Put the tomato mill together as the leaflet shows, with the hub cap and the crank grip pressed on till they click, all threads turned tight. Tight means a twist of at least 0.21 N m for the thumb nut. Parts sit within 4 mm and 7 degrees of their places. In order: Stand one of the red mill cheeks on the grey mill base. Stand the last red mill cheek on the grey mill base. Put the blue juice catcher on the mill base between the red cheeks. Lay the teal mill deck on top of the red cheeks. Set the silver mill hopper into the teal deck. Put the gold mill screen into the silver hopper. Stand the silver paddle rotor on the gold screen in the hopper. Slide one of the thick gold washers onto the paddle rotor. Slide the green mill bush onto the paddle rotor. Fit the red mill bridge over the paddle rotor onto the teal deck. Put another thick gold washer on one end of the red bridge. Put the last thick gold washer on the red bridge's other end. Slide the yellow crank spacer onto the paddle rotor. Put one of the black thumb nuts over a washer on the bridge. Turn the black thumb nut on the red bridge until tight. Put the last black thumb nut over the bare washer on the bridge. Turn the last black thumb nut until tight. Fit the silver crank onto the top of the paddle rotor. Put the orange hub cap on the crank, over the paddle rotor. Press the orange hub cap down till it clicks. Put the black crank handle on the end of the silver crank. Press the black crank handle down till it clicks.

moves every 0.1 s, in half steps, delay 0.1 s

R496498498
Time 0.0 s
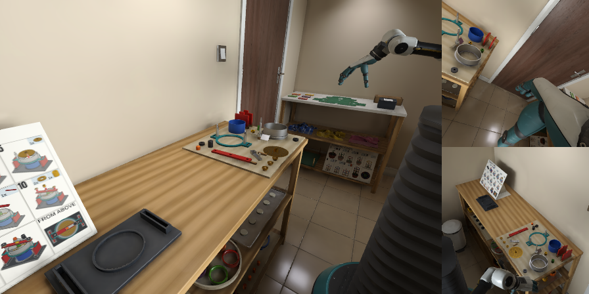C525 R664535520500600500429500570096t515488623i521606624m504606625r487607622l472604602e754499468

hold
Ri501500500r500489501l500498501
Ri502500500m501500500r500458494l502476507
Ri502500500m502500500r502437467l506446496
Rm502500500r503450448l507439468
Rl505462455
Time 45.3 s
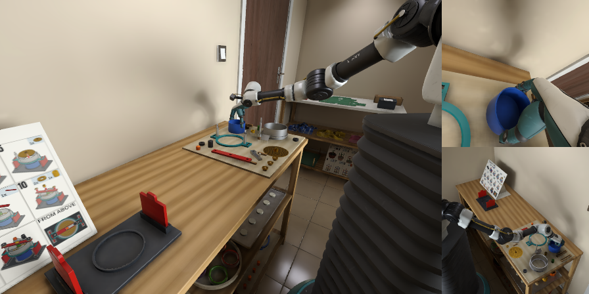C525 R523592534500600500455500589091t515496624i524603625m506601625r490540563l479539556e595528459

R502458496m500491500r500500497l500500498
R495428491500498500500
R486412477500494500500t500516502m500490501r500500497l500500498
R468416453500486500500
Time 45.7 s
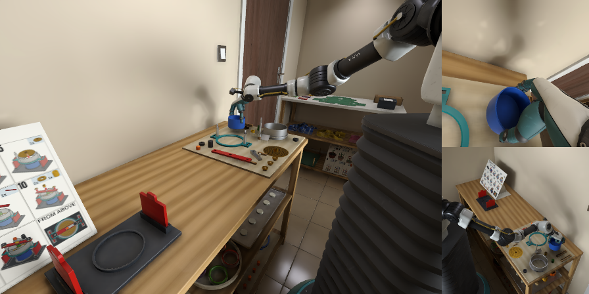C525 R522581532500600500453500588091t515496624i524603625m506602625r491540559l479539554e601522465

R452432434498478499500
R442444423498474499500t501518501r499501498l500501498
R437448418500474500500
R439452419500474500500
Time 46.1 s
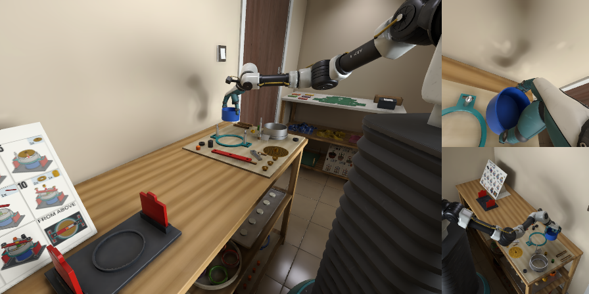C525 R509568515500600500437500578091t516496624i524602625m506601625r490541557l479541551e601520466

R440452422498474499500m500491500r500502499l500501499
R450458435498478499500
R461468448500482500500
R480482470
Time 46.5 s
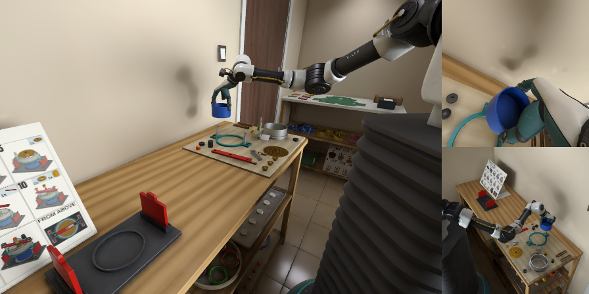C525 R499561504501600500427501568091t516496624i524602625m506601625r490542556l478541551e593524461

hold
hold
Rt499517502r500501500
hold
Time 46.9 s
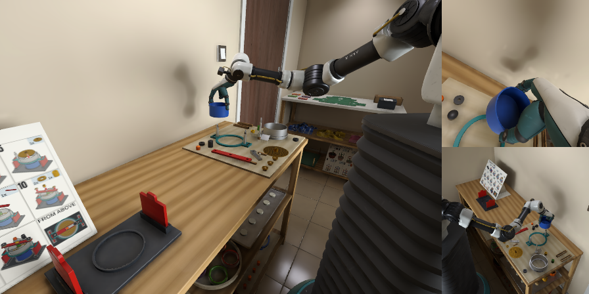C525 R498561503501600500426501568091t516496624i524602625m506601625r490542556l478541551e593524460

hold
B500502505
B501505518
R502494496 B503510536
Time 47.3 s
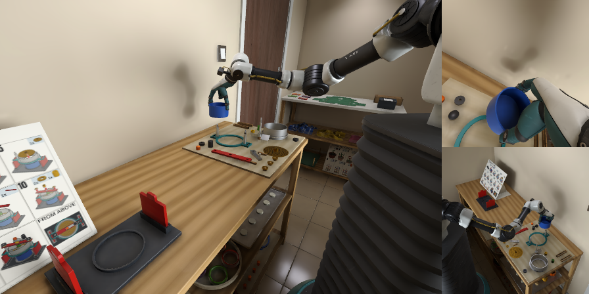C525 R495561500500600499425501566091t515496624i524602625m506601625r490543556l478541551e591524459

B504515551
B504518560
B504518562
B504516556
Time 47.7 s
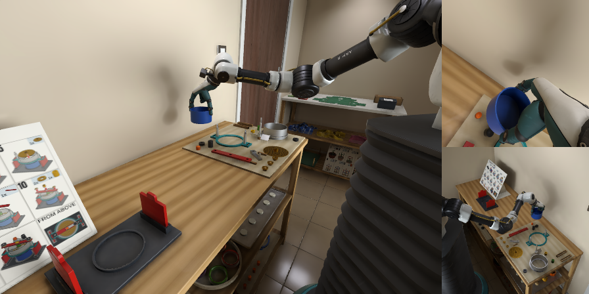C525 R472560469501600500415501553091t515496624i524602625m506601625r490543556l478541551e573524445

B503512542
B501507523
Rt501518501 B501503512
B502504519
